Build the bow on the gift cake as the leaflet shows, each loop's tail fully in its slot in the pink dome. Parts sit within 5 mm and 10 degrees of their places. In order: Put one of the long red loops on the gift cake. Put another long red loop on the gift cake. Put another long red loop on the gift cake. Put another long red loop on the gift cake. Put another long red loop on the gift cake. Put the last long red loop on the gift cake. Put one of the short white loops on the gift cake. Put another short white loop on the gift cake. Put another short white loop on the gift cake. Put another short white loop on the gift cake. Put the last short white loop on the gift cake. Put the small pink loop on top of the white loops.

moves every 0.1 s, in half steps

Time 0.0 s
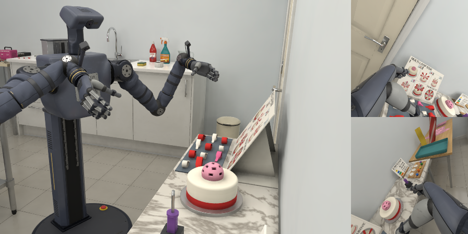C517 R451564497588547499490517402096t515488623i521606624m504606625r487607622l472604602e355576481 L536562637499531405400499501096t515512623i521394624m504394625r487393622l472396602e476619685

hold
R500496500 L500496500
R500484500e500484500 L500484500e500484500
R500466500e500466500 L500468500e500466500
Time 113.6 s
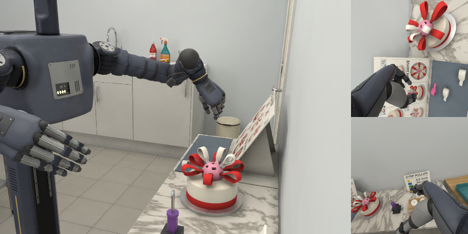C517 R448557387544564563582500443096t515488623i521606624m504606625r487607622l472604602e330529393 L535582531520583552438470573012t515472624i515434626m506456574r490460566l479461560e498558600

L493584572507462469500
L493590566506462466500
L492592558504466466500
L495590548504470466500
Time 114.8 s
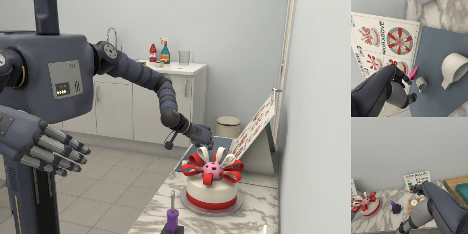C517 R448557387544564563582500443096t515488623i521606624m504606625r487607622l472604602e330529393 L532625555526571566407500537012t515472624i515434626m506456574r490460566l479461560e485571610

hold
hold
L502518500t500503500i500498499
L502536499
L502536499
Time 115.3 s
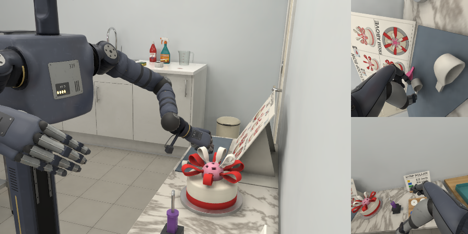C517 R448557387544564563582500443096t515488623i521606624m504606625r487607622l472604602e330529393 L533630555526571566407500537015t515475624i515432625m506456574r490460566l479461560e485573609

L502526500i500499500
L500514500
hold
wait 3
Lt500495500i500503500
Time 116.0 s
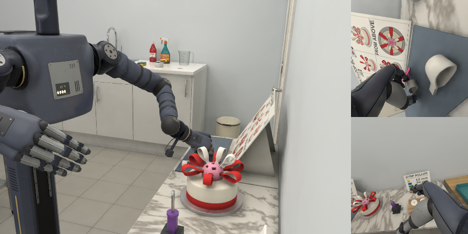C517 R448557387544564563582500443096t515488623i521606624m504606625r487607622l472604602e330529393 L533632555526571566407500537016t515475624i515432625m506456574r490460566l479461560e485574609

Li500504500
Lt500495500i500504500
Lt500495500i500504500
Lt500496500i500504500
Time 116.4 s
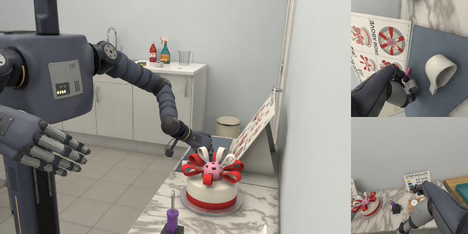C517 R448557387544564563582500443096t515488623i521606624m504606625r487607622l472604602e330529393 L533632555526571566407500537008t515470624i515436625m506456574r490460566l479461560e485574609

Lt500496500i500504500
Lt500496500i500505500
Lt500495500i501505500
Lt500497500i500503500
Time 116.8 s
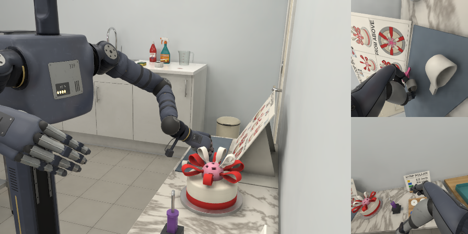C517 R448557387544564563582500443096t515488623i521606624m504606625r487607622l472604602e330529393 L533632555526571566407500537003t515466625i515440626m506456574r490460566l479461560e485574609

Lt500496499i500503499m500500499r500500499l500500499
L500498502m500500498r500500498l500500498
L500492500t500494498i501506498m500500497r500500497l500500497
L500482500m500500497
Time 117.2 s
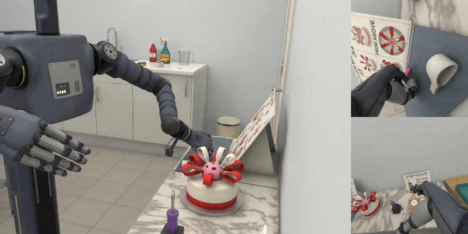C517 R448557387544564563582500443096t515488623i521606624m504606625r487607622l472604602e330529393 L533631555526571566407500537001t515465625i516440626m506456572r490460564l479461558e485574609

L500470500
L500464500m500500498r500499498
L500466500
L500474500
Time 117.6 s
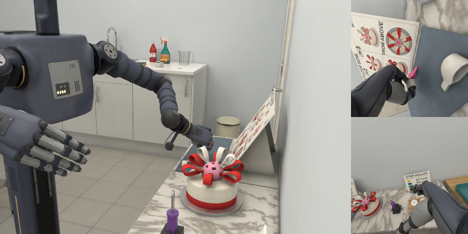C517 R448557387544564563582500443096t515488623i521606624m504606625r487607622l472604602e330529393 L533625555526571566407500537000t515464624i516442625m506456570r490459562l479461556e485571610

hold
hold
L500500500
hold
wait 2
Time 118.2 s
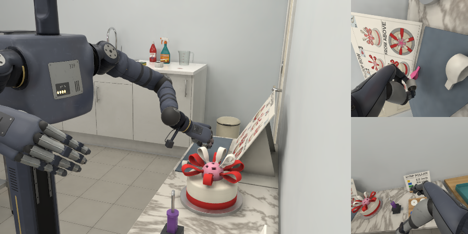C517 R448557387544564563582500443096t515488623i521606624m504606625r487607622l472604602e330529393 L533623555526571566407500537000t515464624i516442625m506456569r490459561l479461556e486571610

L497482497500502502500
L491460494499504506500
L480440481496508509500
L469430466492512515500
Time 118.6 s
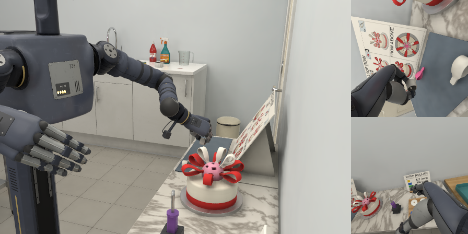C517 R448557387544564563582500443096t515488623i521606624m504606625r487607622l472604602e330529393 L530614552525573563409496541000t515464624i516442625m506456569r490459561l479461556e486568611

L458426451490516518500e519480490
L455428438487518520500e524490477
L453436427487520520500e529500464
L455442422487520520500
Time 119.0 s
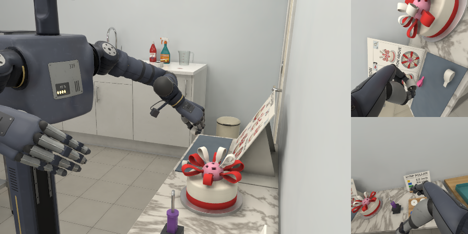C517 R448557387544564563582500443096t515488623i521606624m504606625r487607622l472604602e330529393 L520600538523582553417488554000t515464624i516442625m506456569r490459561l479461556e491566607

L460448417486520517500
L463454411486522517500
L469460406484524515500e535502428
L474466403484524515500e536490433
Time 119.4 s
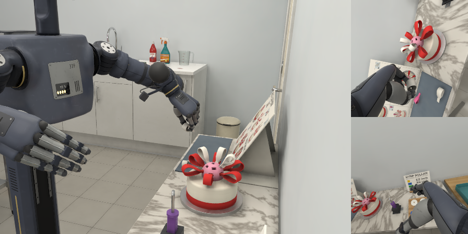C517 R448557387544564563582500443096t515488623i521606624m504606625r487607622l472604602e330529393 L512590518521589540429486569000t515464624i516442625m506456569r490459561l479461556e498568593

L481474399482524514500e528496433
L487480398480524514500e520506435
L496488396479524511500
L504496396479526509500
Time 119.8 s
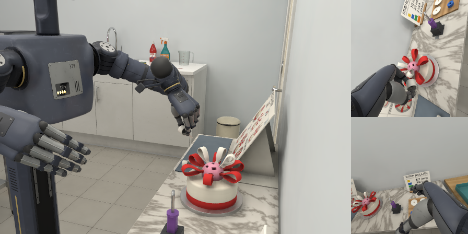C517 R448557387544564563582500443096t515488623i521606624m504606625r487607622l472604602e330529393 L510587495517596524444490582000t515464624i516442625m506456569r490459561l479461556e503569578

L514506398477526509500
L523516405477526509500
L531530421478524507500e487534476
L535538440480520506500e482538490
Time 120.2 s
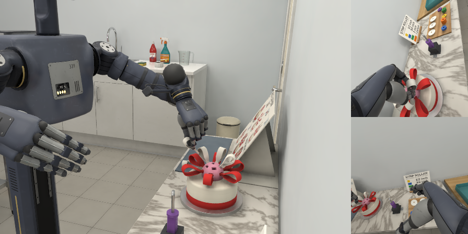C517 R448557387544564563582500443096t515488623i521606624m504606625r487607622l472604602e330529393 L514591475514599506460500592000t515464624i516442625m506456569r490459561l479461556e503573569

L533540467485514503500e485528505
L527534488490508500500
L516522500
hold
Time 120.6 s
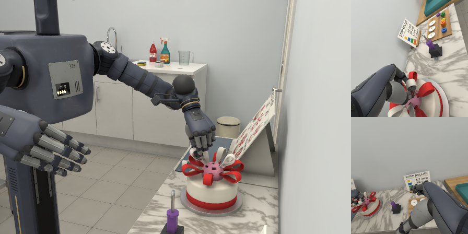C517 R448557387544564563582500443096t515488623i521606624m504606625r487607622l472604602e330529393 L519597472513599500465505594000t515464624i516442625m506456569r490459561l479461556e500577570

hold
hold
L503504505498500500500
L507508506496500501500
L509510506
